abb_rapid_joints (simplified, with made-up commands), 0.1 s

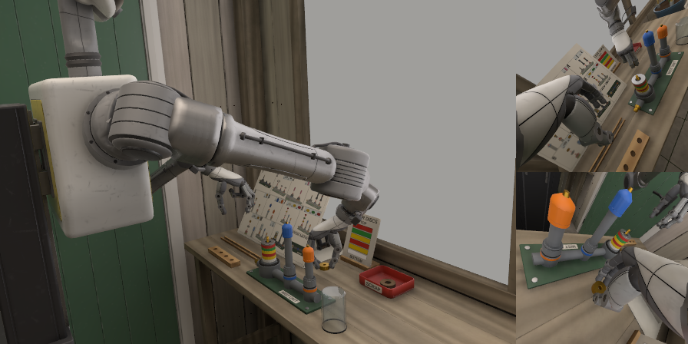R joints 67 22 -76 61 113 -69 -88, 624 -16 55, 0 0 -100, -61 79 -1, 22, tips 16 32 134, 26 70 135, 7 70 135, -11 46 60. L joints 4 37 -12 137 38 -83 10, 498 266 182, 5 -3 -100, -87 50 -5, 59, tips 12 -13 134, 26 -88 135, 7 -88 136, -11 -44 71. Torso joints 797. Base. Camera -111 -901 585, 50 84 -21, 85 -53 -7
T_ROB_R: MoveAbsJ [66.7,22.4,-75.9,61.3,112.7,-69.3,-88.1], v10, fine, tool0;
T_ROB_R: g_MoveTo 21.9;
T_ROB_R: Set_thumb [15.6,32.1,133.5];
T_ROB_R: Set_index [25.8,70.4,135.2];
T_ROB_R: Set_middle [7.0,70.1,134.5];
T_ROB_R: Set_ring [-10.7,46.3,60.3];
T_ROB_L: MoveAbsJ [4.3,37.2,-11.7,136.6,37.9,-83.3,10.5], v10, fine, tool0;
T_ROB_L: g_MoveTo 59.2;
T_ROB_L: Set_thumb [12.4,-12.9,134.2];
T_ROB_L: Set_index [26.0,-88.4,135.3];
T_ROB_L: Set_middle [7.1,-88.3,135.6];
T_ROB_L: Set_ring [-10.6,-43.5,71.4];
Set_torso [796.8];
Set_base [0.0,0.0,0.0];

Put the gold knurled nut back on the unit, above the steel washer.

T_ROB_R: MoveAbsJ [70.3,18.8,-75.7,60.2,113.7,-77.1,-94.1], v300, fine, tool0;
T_ROB_R: g_MoveTo 7.1;
T_ROB_R: Set_thumb [16.2,46.1,129.4];
T_ROB_R: Set_index [24.7,63.5,133.4];
T_ROB_R: Set_middle [6.8,63.3,132.1];
T_ROB_R: Set_ring [-10.7,46.9,60.3];
T_ROB_L: Set_thumb [12.7,-12.6,134.2];
T_ROB_L: Set_index [26.0,-88.6,135.3];
T_ROB_L: Set_middle [7.1,-88.5,135.6];
T_ROB_L: Set_ring [-10.6,-43.3,70.8];
Set_base [-0.1,0.1,0.0];
